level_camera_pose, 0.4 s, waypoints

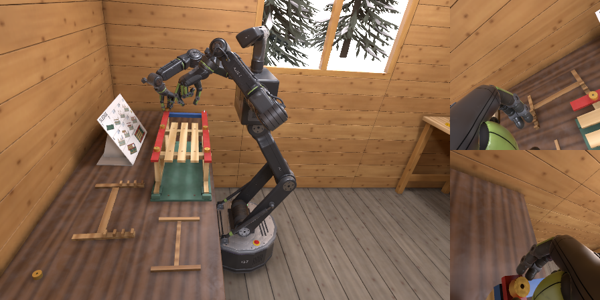R -315 611 1594, 0 100 1, 49 -1 87, 29, tips 14 24 124, 24 67 125, 6 68 125, -10 43 56, -22 41 51. L -112 351 996, -1 100 -1, 96 1 27, 33, tips 16 -23 124, 24 -71 126, 7 -71 125, -10 -40 66, -21 -39 60. Base. Camera 831, 4 48 87, 100 -7 0
R421653649500600501549499587029t500500500i500500500m500500500r500500500l500500500 L472588499499600499596501527033t500500500i500500500m500500500r500500500l500500500 B500500500

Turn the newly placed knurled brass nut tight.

R421653648500600501549499587031i500502500m501502500r500498507l500499506 Lt500500501m500499501r500500499
